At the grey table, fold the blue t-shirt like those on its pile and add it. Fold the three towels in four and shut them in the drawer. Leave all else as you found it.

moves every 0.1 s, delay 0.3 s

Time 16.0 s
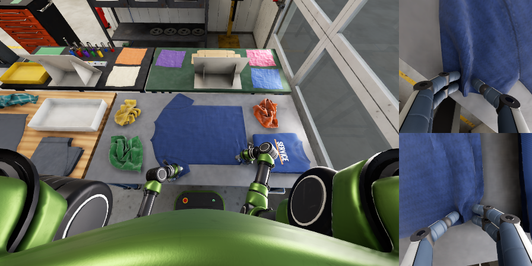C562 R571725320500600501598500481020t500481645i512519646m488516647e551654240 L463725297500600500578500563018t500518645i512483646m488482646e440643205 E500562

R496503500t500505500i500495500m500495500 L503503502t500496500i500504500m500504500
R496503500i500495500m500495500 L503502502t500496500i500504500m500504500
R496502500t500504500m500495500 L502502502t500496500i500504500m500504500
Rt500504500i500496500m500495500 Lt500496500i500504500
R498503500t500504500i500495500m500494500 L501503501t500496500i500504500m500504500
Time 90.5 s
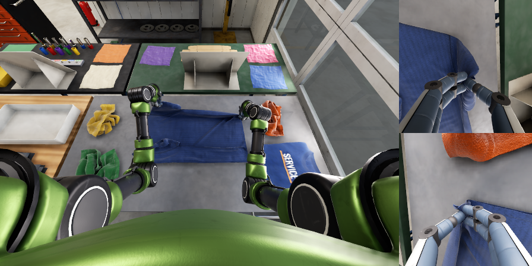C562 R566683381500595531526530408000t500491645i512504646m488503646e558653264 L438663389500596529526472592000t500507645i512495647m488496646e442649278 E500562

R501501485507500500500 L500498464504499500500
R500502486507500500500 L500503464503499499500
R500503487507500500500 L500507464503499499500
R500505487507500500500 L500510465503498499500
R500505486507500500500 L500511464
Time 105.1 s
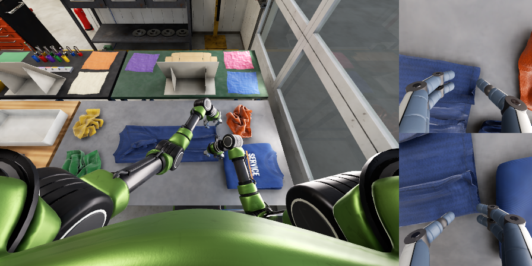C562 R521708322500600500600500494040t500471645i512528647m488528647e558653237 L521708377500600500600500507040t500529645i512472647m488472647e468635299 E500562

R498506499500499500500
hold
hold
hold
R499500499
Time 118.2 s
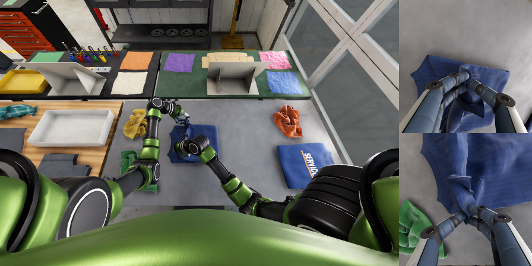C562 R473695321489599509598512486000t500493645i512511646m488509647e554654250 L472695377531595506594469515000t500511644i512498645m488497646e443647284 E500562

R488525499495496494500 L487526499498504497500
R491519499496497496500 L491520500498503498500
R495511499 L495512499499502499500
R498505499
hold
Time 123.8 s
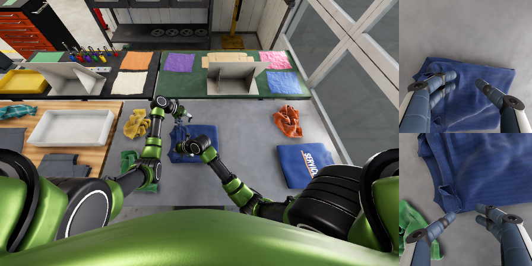C562 R480693321488599512598513487035t500474645i512525647m488525646e557654245 L479693377521598507597479509034t500526646i512475646m488475647e447647284 E500562

R529495500501501501500 L529494499501500504500
R517497500 L517497499
hold
hold
L500499499
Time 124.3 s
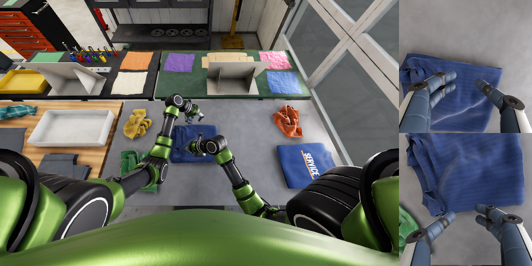C562 R494690321486598513598516487035t500474645i512525647m488525646e561653238 L494690377513599509599486509034t500526646i512475646m488475647e452646286 E500562

hold
hold
hold
hold
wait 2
R505502499500499500500t500499500i500501500 L506501499500500501500t500501500i500499500
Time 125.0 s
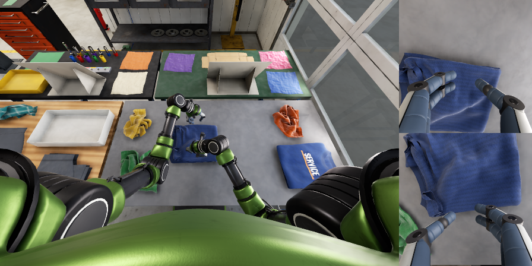C562 R495690321487598513598515487035t500474645i512525647m488525646e561653237 L494690377513599509599486509034t500526646i512475646m488475647e453646286 E500562

R512504499499498500500 L513504499499500503500
R522508498498498500500 L524508499499501505500
R529511497498497500500 L532510499498501507500
R534513497497497500500 L537511499498502508500
R536514497497497500500 L538512498498501509500
R536513497497497500500 L538512498498501509500
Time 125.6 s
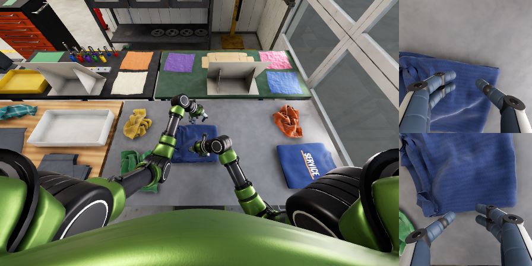C562 R501692321486598512598515489036t500473645i512526647m488525646e561653235 L501693377509599508599491509036t500527646i512474646m488475647e456644288 E500562

R535514497497497500500 L537513498498501509500
R534516497497496499500 L536515498498502508500
R532519497497496499500 L534517498498502508500
R527524498497496499500 L529523499498502507500
R521528499496497499500 L523528499498501506500
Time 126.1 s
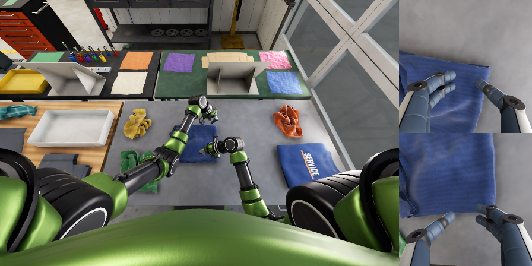C562 R516699320485599506599515493036t500473645i512526647m488525646e559652231 L516699377495600504600504507036t500527646i512474646m488475647e466639294 E500562

R515527499496497500500 L516527498498501504500
R510522499 L510522498498501503500
R505514499498498500500 L505512499
R502506499 L502505499
hold
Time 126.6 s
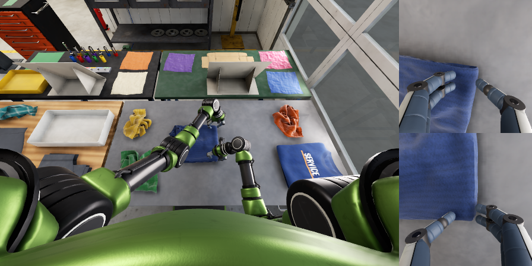C562 R525709320485599501599515497036t500473645i512526647m488525646e556653232 L526709376487599500599513504036t500527646i512474646m488475647e475631302 E500562

hold
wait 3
L498499500
hold
hold
hold
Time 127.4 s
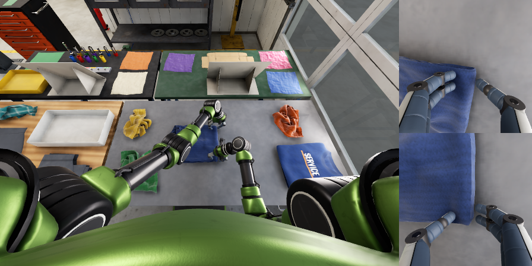C562 R526711320486599499599514498036t500473645i512526647m488525646e556653233 L526711376486599500599514504036t500527646i512474646m488475647e476629303 E500562

R499500499 L499500499
R496502502 L497503499
R492504504 L496506499
R493504504 L495506499
R495504502 L497505499
R498503500 L498504499
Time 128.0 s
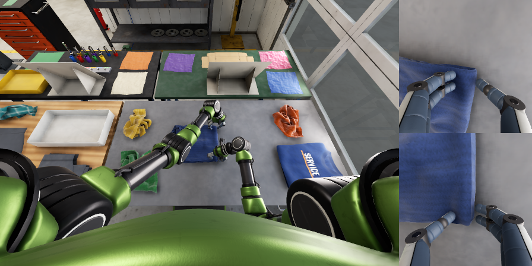C562 R525712320486599499599514498036t500473645i512526647m488525646e556653234 L526712377486599500599514504036t500527646i512474646m488475647e476629303 E500562

R499503499 L498504499
R499502499 L498504499m500499500
R499502499 L498504499
hold
Li500499501
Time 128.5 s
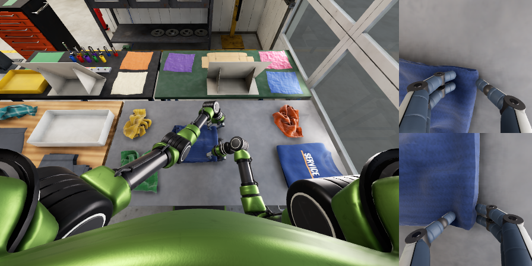C562 R524713321486599499599514498036t500473645i512526647m488525646e556653235 L525714377486599500599514504036t500527646i512474646m488475646e476629304 E500562

L499502498
hold
Lm500498501
hold
R499500499t500501500
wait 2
Rt500505500i500495500m500496500 L497502498t500495500i500505500m500504500
R497501500 L496502498m500505500
R496501500t500505500i500495500m500496500 L495502498t500495500i500505500
R495502500t500505500i500495500m500496500 L495502498t500495500i500505500m500505500
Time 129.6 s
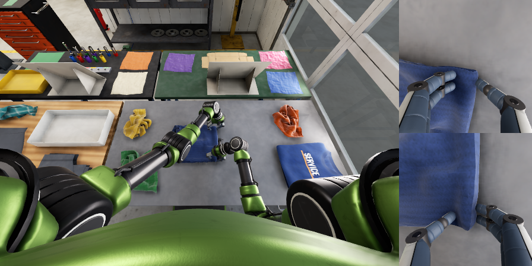C562 R523714321485599500599515498035t500473645i512526647m488525646e556653235 L525714377486599500599514504035t500527645i512474647m488474647e476628305 E500562

R495501499t500505500i500495500m500496500 L494502498t500494500i500505500m500505500
R495501499t500505500i500495500m500496500 L494502498i500505500
R495500499t500505500i500494500m500495500 L494502498t500494499i500505500m500505500
R495501500t500505500i500494500m500495500 L494502498t500493499i500505500
R495501500t500505500i500494499m500495500 L494503498m500504500
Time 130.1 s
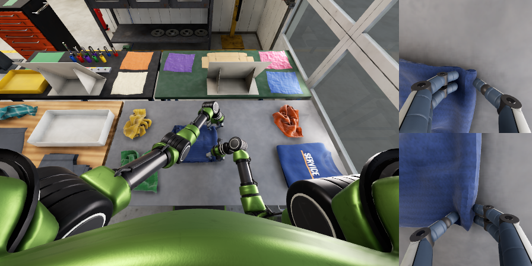C562 R522714321486599500599514498023t500480645i512520647m488520646e556653236 L524714377486599500599514504024t500521646i512480646m488480646e475630304 E500562

R495501500t500505500i500493499m500495500 L494503498t500494499i500504500m500504500
R495501499t500505500i500493499m500494500 L494502498t500499499i500505500m500504500
R495501499t500506500m500494500 L494502498m500504500
R496502499t500504499i500493499m500494499 L495503498i500504500m500504500
R497502499t500501499i500497499m500493499 Lt500499499i500504500m500504500
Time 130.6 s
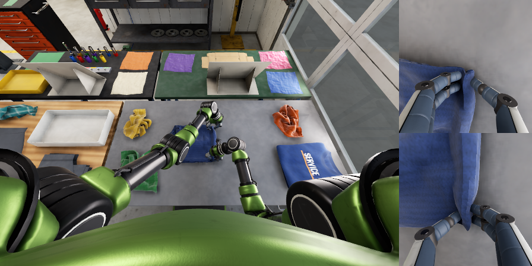C562 R520714321485599500599515498012t500486646i512515647m488516647e557653236 L522714377486599500599514504015t500517646i512485646m488484646e474631303 E500562

Rm500492499 Li500504501m500504501
Lt500499500
Rt500501500m500492499 Li500505500m500504500
Rt500501500m500492499 Li500506500m500506500
Rm500496498 Lt500498499i500501499
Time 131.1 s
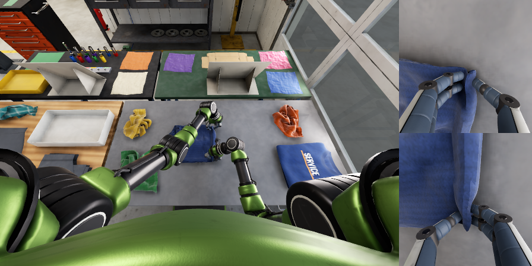C562 R519714321485599500599515498009t500486646i512514648m488511648e557653236 L521714377486599500599514504015t500520646i512489647m488488647e473631303 E500562

Rt500511495i500490496m500490495 Lt500493498i500504499m500504499
Rt500521490i500483493m500483491 Lt500483494i500512495m500511495
Rt500527486i500478490m500478489 Lt500474489i500518492m500518491
R500502499t500525487 Lt500474487i500520490m500519490
Lm500518491
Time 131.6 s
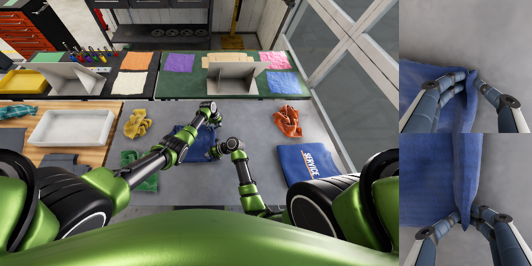C562 R519714322485599500599515498007t500486645i512512647m488508647e557653236 L521714377486599500599514504013t500521646i512491647m488490647e473631303 E500562

hold
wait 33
R498496499501501500500 L497498498500499499500
R496489499501502502500 L494491498501499498500
R492479498502503504500 L490481498502498497500
R490471498503504505500 L487472498503498496500t500479490
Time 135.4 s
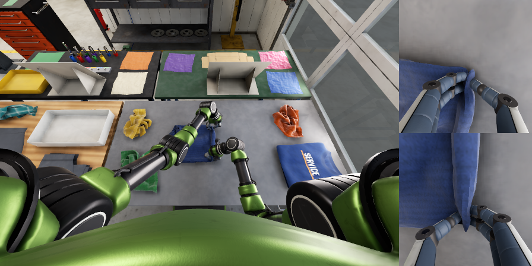C562 R519714321485599500599515498004t500487645i512510646m488508647e557653236 L521714377486599500599514504004t500514644i512494646m488493646e473631302 E500562

R488466498504504506500 L486466498503498495500
R488464498504504506500 L485464498503498494500
R488464498504504506500 L485464498503498494500
R488464498504504507500 L485464499503497495500
R487465499503504507500 L485465499503497495500
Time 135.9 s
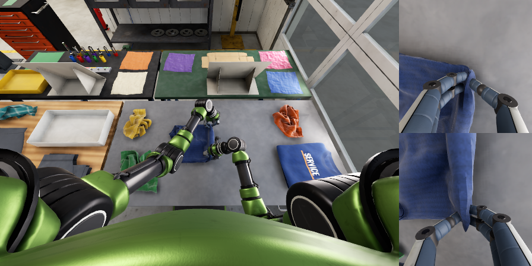C562 R515703321479598505597522494004t500487645i512510646m488508647e558653232 L516703376492600504599507507003t500514643i512495646m488493646e467639295 E500562

R486465499503504507500 L484465499503497494500
R484466499503504507500 L482467499503498492500
R482468498503503506500 L480468499503498490500
R480469498503502506500 L478468499502498489500
R479470499502502507500 L476469499502499488500
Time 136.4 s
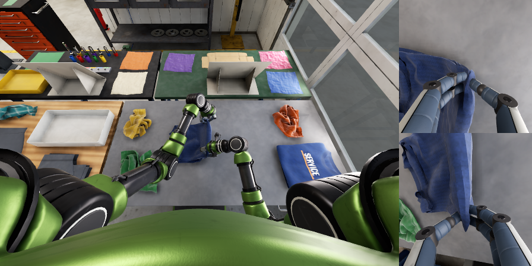C562 R509688321470595511594531489004t500487645i512509646m488508647e559652229 L510688376501600508599498511003t500514643i512495646m488493646e461643289 E500562

R478470499502502507500 L476470500502499488500
R478470499502502507500 L475471499502499487500
R478470498502501507500 L475470499502498487500
R478470499502501507500m500479489 L475470499502498487500
R478470499502501507500 L476470499502499487500
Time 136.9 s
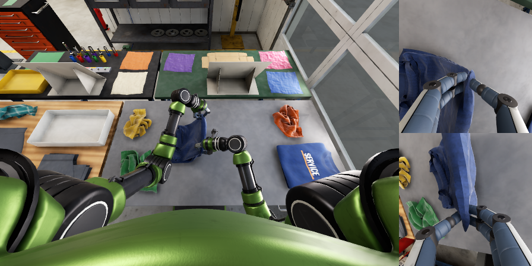C562 R501675321462591515591540488004t500487645i512509646m488508647e561652229 L501675377518598512597480513002t500514643i512495645m488493645e454646286 E500562

R478470499502502507500 L476471499502499487500
R478470499502502507500 L476470499502499487500
R478471498502501507500 L476471499502498488500
R481475498502501506500 L480475499502499489500
R485480499502501505500 L484481499501499492500
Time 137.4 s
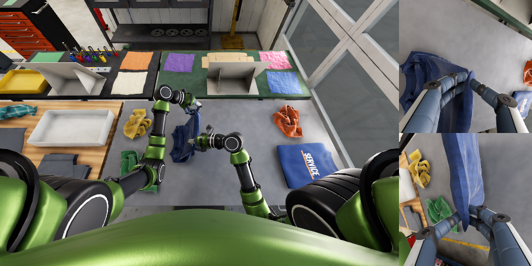C562 R491662321454587519586549487004t500487645i512509646m488507647e561653233 L491663376536592516591461514002t500513643i512495645m488493645e448647284 E500562

R492488499 L491489499
L496494499500500498500
R500498499500500501500
hold
hold
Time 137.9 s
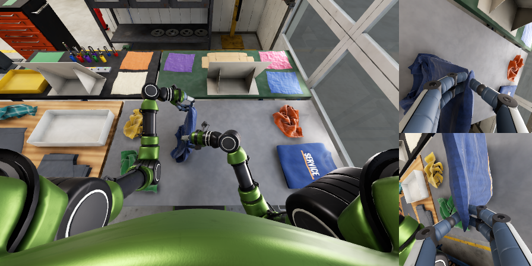C562 R485655321449583521583554487004t500487645i512509646m488507647e561653235 L485655376546587517586452515002t500513643i512495645m488493645e445647284 E500562

hold
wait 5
R500498498 L501498499
R500493498e500494500 L501493499e500494499
R500486498e500486500 L501486499e500487499
R500478499e500479501 L500478499e500479499
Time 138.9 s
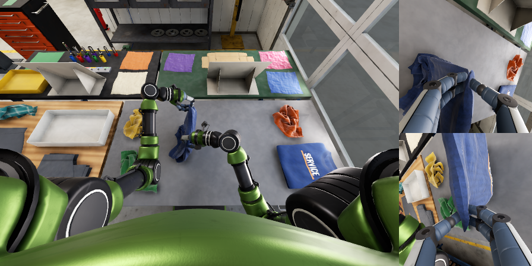C562 R485655321448583520583555487004t500487645i512509646m488507647e561653235 L485655376546587517586451515002t500513643i512495645m488493645e445647284 E500562

R500471499e499475502 L500471498e500475501
R500467499e498474504 L500467498e500473502
R500468499e499474503 L500468499e500473502
R500471499e499474502 L500471499e500473501
R500473499e500474501 L500473499e500473500
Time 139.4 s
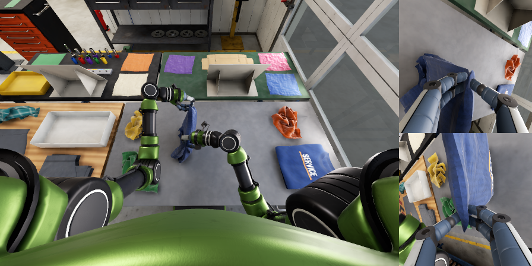C562 R485654321448583520583555487004t500487645i512509646m488507647e561652236 L485654376546587517586451515002t500513643i512495645m488493645e445646284 E500562

R500473499e500473500 L500473499e500473500
R500473499e500473500 L500473499e500473500
R500474498e500473500 L500473499e500473500
R500474498e500474500 L500473499e500474500
R500474498e500474500 L500473499e500474500
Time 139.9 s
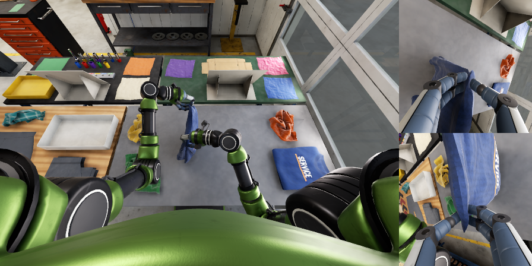C562 R485653321448583520583555487004t500487645i512509646m488507647e561652236 L485653376546587517586451515002t500513643i512495645m488493645e445646284 E500562

R500473499e500474501 L500474499e500474500
R501473499e500474500 L500474499e500474500
R501476499e500474499 L500477499e500474499
R500482499e501476497 L500482499e500477498
hold
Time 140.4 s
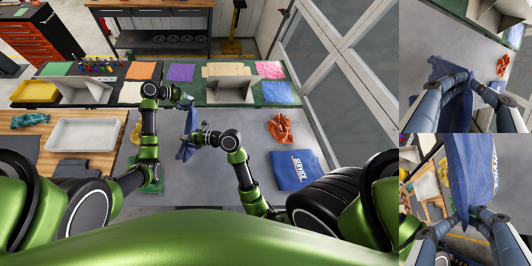C562 R485653321448583520583555487004t500487645i512509646m488507647e561652236 L485654376546587517586451515002t500513643i512495645m488493645e445646284 E500562

R500496498
hold
L501498499
hold
hold
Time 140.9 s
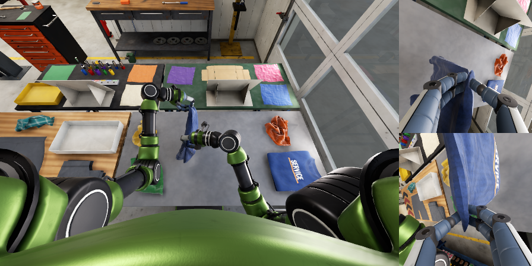C562 R485655321448583521583555487004t500487645i512509646m488507647e561653235 L485656376546587517586451515002t500513643i512495645m488493645e445647284 E500562

hold
hold
hold
hold
hold
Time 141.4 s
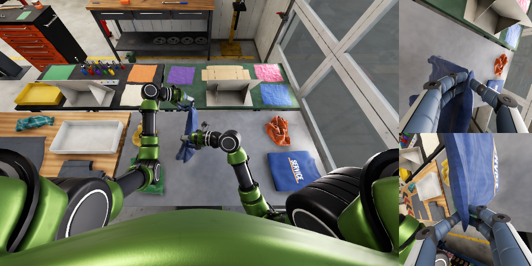C562 R485655321448583520583555487004t500487645i512509646m488507647e561653235 L485655376546587517586451515002t500513643i512495645m488493645e445647284 E500562

hold
hold
B499498500
B498493500
B497486500
B495480500
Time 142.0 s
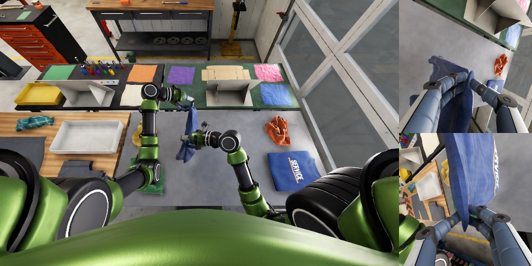C562 R485655321448583520583554487004t500487645i512509646m488507647e562653235 L485655376546587517586451515002t500513643i512495645m488493645e445647283 E500562

B493474500
L504498498 B492469500
B491463500
B489458500
B488453500
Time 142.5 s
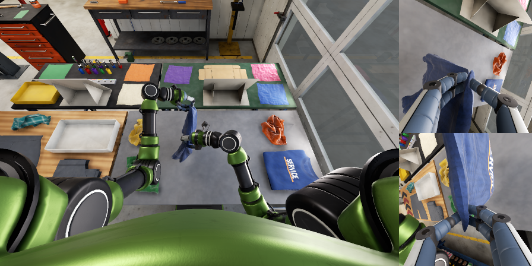C562 R486655321449583520583554487004t500487645i512509646m488507647e562653235 L486655376546587517586451514002t500513643i512495645m488493645e446647283 E500562

B487449500
B486445500
B485442501
B484439501
B483436500
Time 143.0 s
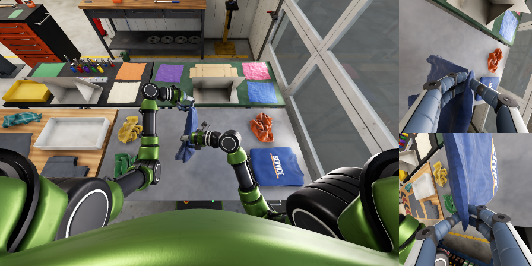C562 R486655321449583520583554487004t500487645i512509646m488507647e562653235 L485655376546587517586451515002t500513643i512495645m488493645e446647283 E500562

B483433500
B482431500
B482430500
B482430500
B482430500
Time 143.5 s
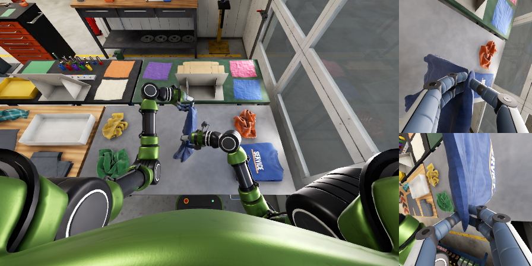C562 R485655321449583520583554487004t500487645i512509646m488507647e562653235 L485655376546587517586451515002t500513643i512495645m488493645e445647284 E500562

B482431500
B482432500
B483433501
B484435501
B484438500
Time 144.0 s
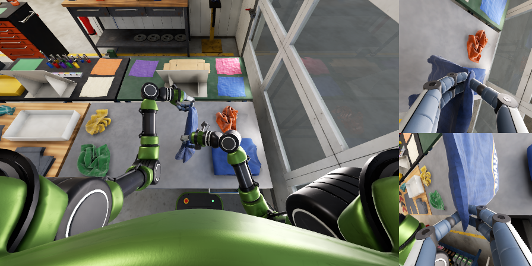C562 R485655321448583520583555487004t500487645i512509646m488507647e561653235 L485655376546587517586452515002t500513643i512495645m488493645e444647284 E500562

B485441500
B486445500
B487449500
B487453500
B489457500
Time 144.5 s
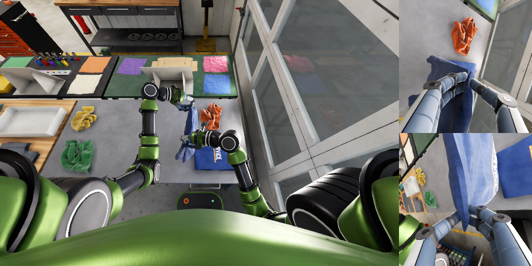C562 R485655321448583521583555487004t500487645i512509646m488507646e560653235 L485655377546587517586452515002t500513643i512495645m488493645e444647284 E500562

B490463500
B492469500
B493474500
B495479500
B496486500
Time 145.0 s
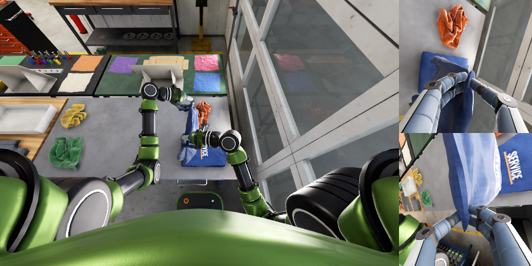C562 R485655321448583521583555487004t500487645i512509646m488507646e560653235 L485655377546587517586452515002t500513643i512495645m488493645e443647284 E500562

B498492500
hold
hold
hold
hold
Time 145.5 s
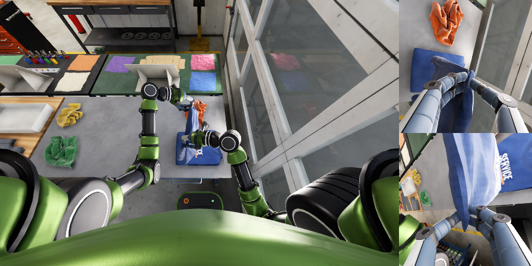C562 R485655321448583521583555487004t500487645i512509646m488507646e560653236 L485655377546587517586452515002t500513643i512495645m488493645e444647284 E500562

hold
hold
hold
hold
hold
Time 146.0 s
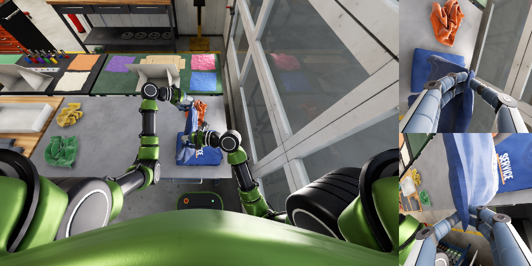C562 R485655321448583520583555487004t500487645i512509646m488507646e561653235 L485655376546587517586451515002t500513643i512495645m488493645e445647284 E500562

hold
hold
hold
hold
hold
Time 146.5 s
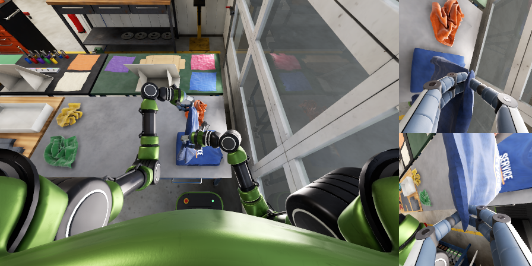C562 R485655321448583520583555487004t500487645i512509646m488507646e561653235 L485655376546587517586451515002t500513643i512495645m488493645e445647284 E500562

hold
hold
hold
hold
hold
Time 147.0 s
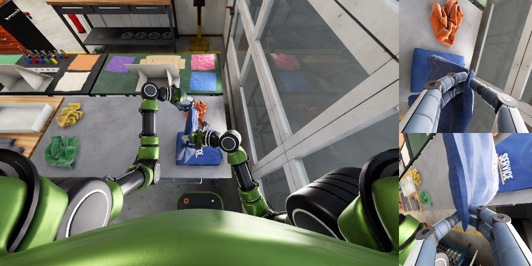C562 R485655321448583520583555487004t500487645i512509646m488507646e561653235 L485655376546587517586451515002t500513643i512495645m488493645e445647284 E500562

hold
hold
hold
hold
hold
